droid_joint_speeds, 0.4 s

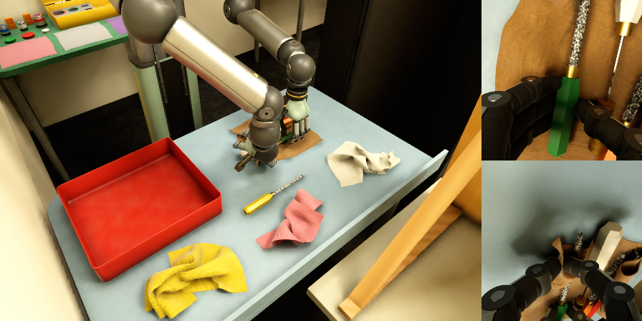R joints 62 0 -118 45 -52 28 -50, 435 22 23, -40 31 -86, -91 -24 34, 0, tips 0 -9 146, 23 82 143, 0 8 148, -23 87 141. L joints -7 -2 -3 94 -23 -86 33, 413 156 22, 0 -7 -100, -99 -12 1, 16, tips 0 20 144, 23 -9 146, 0 -14 147, -23 -16 146. Torso joints 916. Base. Camera 974 -440 714, -58 41 -70, 60 80 -2

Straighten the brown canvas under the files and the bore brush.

[0.02, 0.04, 0.02, 0.06, -0.01, -0.02, 0.00, 1.00, 0.000, 0.003, -0.001, 0.000, -0.002, 0.000, 0.000, -0.005, -0.004, 0.000, -0.007, 0.003, -0.02, -0.02, 0.12, 0.04, -0.05, -0.03, -0.08, 1.00, 0.000, 0.003, 0.002, 0.000, 0.000, 0.000, 0.000, 0.000, 0.000, 0.000, 0.000, 0.000, 0.000, 0.000, 0.000, 0.000]
